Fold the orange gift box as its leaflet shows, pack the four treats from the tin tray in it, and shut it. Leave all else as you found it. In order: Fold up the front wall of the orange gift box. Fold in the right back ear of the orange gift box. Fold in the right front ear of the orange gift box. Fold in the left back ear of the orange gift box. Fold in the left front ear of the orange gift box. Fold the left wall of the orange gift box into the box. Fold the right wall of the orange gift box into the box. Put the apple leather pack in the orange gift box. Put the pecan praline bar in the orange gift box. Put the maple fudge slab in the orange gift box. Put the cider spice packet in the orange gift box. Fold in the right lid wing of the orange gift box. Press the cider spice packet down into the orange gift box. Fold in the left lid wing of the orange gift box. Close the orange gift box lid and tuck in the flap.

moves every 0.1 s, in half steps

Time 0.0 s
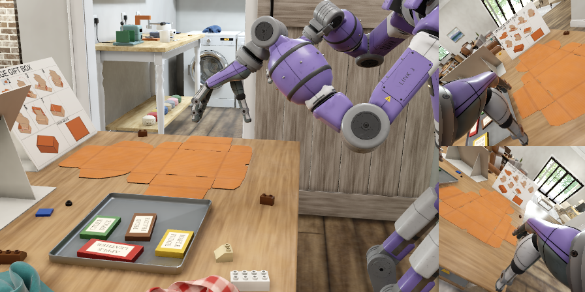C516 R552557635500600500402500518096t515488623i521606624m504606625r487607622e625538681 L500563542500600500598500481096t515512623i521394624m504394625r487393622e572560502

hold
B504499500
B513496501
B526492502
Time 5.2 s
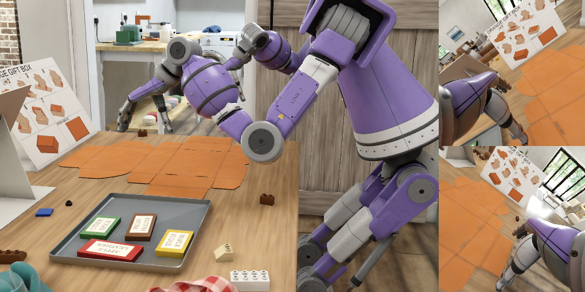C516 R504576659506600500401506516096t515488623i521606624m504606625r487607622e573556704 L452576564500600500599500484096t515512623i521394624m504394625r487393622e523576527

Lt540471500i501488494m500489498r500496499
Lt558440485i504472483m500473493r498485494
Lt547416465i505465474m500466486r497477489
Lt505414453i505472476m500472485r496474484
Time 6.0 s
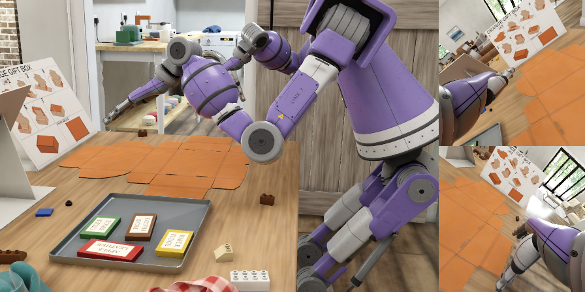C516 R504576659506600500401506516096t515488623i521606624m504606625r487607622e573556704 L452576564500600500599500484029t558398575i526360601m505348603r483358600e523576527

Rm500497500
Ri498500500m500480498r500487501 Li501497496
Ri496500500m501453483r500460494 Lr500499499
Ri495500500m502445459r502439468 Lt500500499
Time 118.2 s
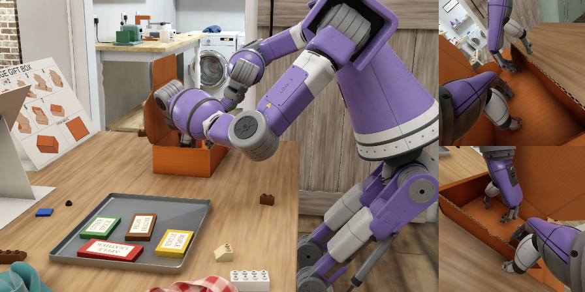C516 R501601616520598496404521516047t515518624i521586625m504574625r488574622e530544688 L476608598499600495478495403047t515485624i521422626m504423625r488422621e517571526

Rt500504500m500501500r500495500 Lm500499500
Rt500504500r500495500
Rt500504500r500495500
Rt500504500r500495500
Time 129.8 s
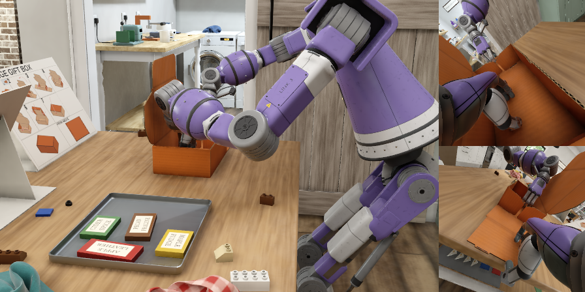C516 R488613669498600492475492403029t516516607i516576607m506543574r490540566e558539709 L475608598498600495479495402047t515485624i521424625m504422625r488422621e517571526

R499504492t499504499
R499498492 L502516496496500500500i500495501
R499492490500498500500
R497484488510500497500t500504498 Li500494501
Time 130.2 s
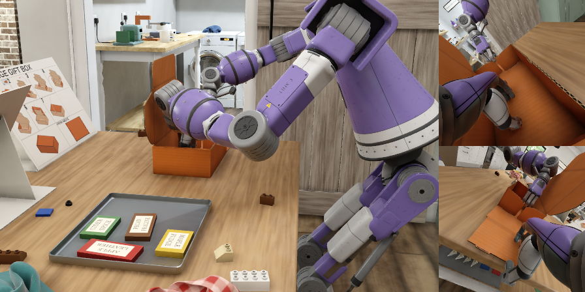C516 R488612669498600493476493403029t516516607i516576607m506543574r490540566e558538709 L475608598499600495479495402046t515485624i521424625m504422625r488422621e517571526

R497478486520500494500
R497474482526498494500 Li500492501
R496472478529498492500t500504498
R494470472533500491500
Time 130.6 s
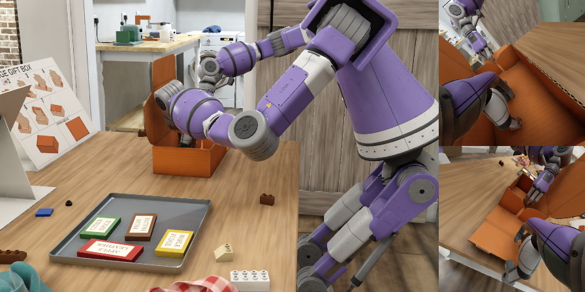C516 R488607667503599514476514404028t516517607i516576607m506543574r490540566e555534709 L476608598499600495479495402046t515485624i521425625m504422625r488422621e517571526

R494472468535500491500t500505497 Li500491502m499500501
R493476464535500489500 Li501490502
R493478460533500489500
R491484459531500492500e444486470 Li501489500
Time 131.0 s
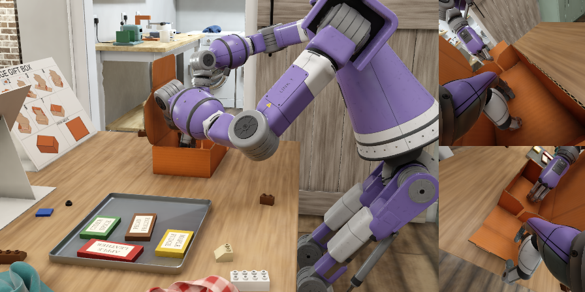C516 R487601663509593535477536410028t516517607i516576607m506543574r490540566e546531706 L475608598498600495479495402046t515485624i521425626m503422626r488422621e517571526

R493490458528498494500 Li500488500
R494496468516498495500
R499502484504500498500 Li500488500m501501500
R511506509488500501500t499503498 Li500488500
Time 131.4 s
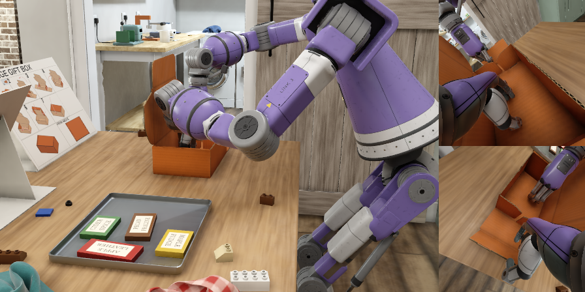C516 R486598658511588547479548415026t516519606i516576607m506543574r490540566e539529702 L475608598498600495479495402047t515485624i521424625m503421625r488422621e517571526

R524506530472500506500 Li500488500
R533510544459500509500t500501499
R532514550451500512500t500498500 Li500488501
R521528544447500512500t500496502 Li500488501
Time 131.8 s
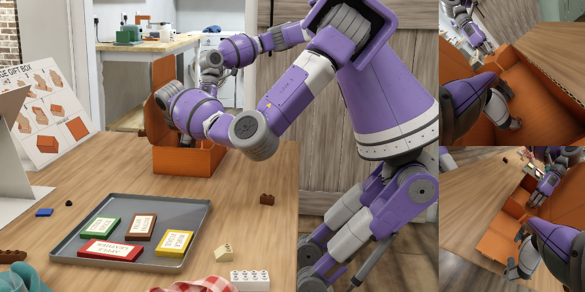C516 R493601666504598517477518404024t516521605i516576607m506543574r490540566e555530710 L475608598498600495479495402047t515485624i521423625m504422625r488422621e517571525

R511542535451500512500
R502544520463502509500
R499534508478502506500
R498520500490500503500 Lm500501500
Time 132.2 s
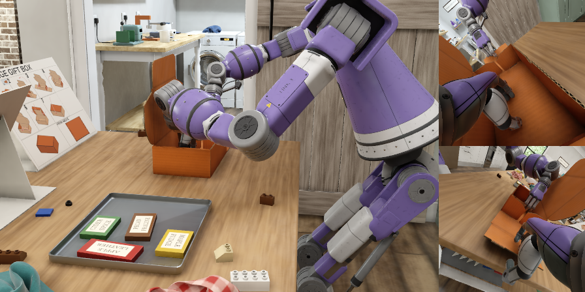C516 R493609669499600494476493403027t516518606i516576607m506543574r490540566e562534712 L475608598498600495479495402047t515485624i521423625m504422625r488422621e517571525

R500512500494500502500 Li500487500
hold
R498502502
hold
hold
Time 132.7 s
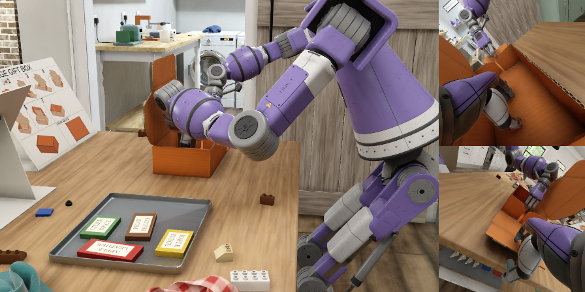C516 R493610669498600492476491403027t516518606i516576607m506543574r490540566e563535712 L475608598498600495479495402047t515485624i521423625m504422625r488422621e517571526

R497508484 Li500487501
R494510468
R490486453e482494497 Lm500501501
R488454443
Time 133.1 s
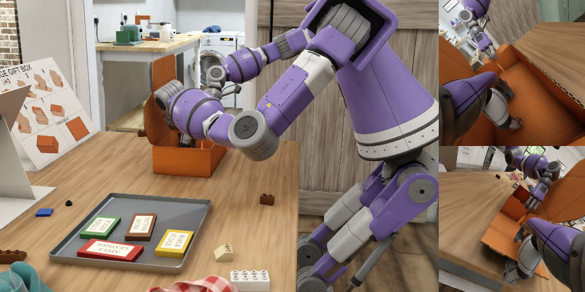C516 R492610662498600492476492403027t516518606i516576607m506543574r490540566e560536711 L475608598499600495479495402047t515485624i521423625m504423625r488422621e517571525

R486428443
R485416441t501500500
R485420437
R484428425 Lm500499500
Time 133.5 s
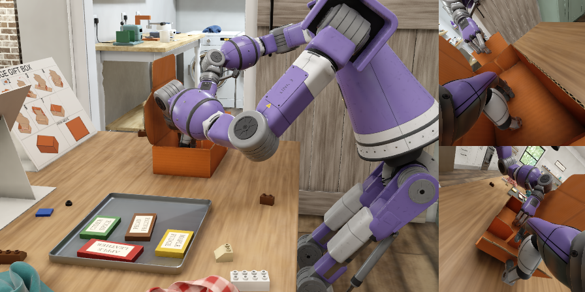C516 R490595651497600492475492403028t516517607i516576607m506543574r490540566e557531711 L475608598498600495479495402047t515485624i521423626m504423626r488422621e517571525

R482446417e452488482
R479460409e442490474 Lm499499500
R478476399e435500465 Li501487500
R478494399e435510459
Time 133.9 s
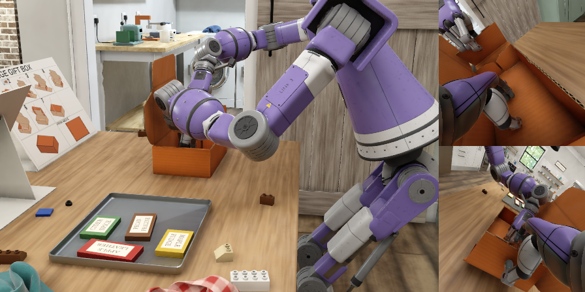C516 R485583630498600493476492403030t517515607i516576607m506543574r490541567e545529706 L475608598498600495479495402047t515485624i521422626m504423625r488422621e517571525

R482516417t499503498e447518460
R485526439e461518467 Lm500499500
R492524471e481512481
R497510490498500500500
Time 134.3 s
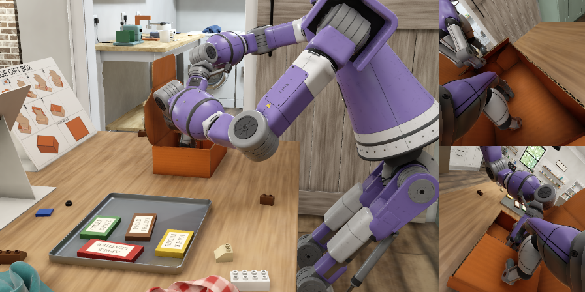C516 R483586617498600492476492403027t516518606i516576607m506544574r490540566e536532699 L475608598499600495479495402047t515485624i521422625m504422625r488422621e517571525

hold
R500500506
R502492524 Lm501499500
R508484550t500499500
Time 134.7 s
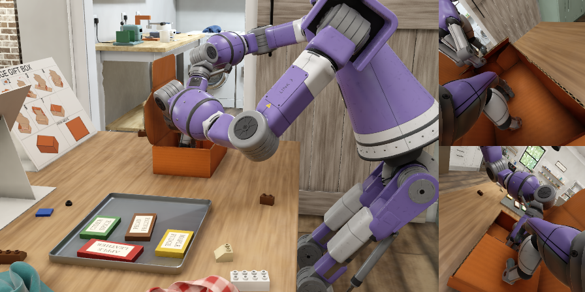C516 R483586618498600492476492403026t516519606i516576607m506543574r490540566e537532700 L475608598499600495479495402048t515485624i521422625m504422625r488422621e517571525

R514484577
R519488595 Li500488501
R519480597t500499500
R517468595m500500501e561474535
